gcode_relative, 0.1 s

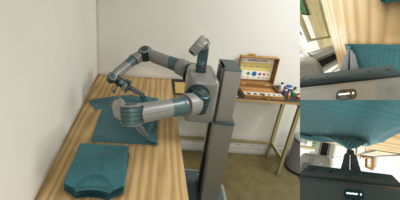R 412 -280 91, -88 -5 -47, 5 -100 0, 4. L 347 196 52, -66 -4 -75, 75 4 -66, 2. Base. Camera 294 1627 977, 3 -90 -44, -100 -6 6

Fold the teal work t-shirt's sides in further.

T1 G91 G1 X6.9 Y-0.2 Z-6.2 A0.0 B0.4 C-0.2 S2.8
T2 G91 G1 X2.9 Y0.1 Z-2.8 A0.0 B0.2 C0.0 S0.0
